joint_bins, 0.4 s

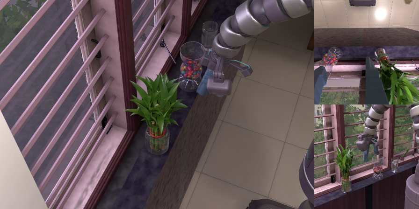R joints -5 7 0 27 -1 12 -3, 541 44 272, 22 1 -97, -16 99 -2, 113. Torso joints 397. Camera 314 952 1433, 24 -55 -80, -92 -39 0

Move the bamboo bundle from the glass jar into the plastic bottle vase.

93 129 117 152 142 79 147 242 128
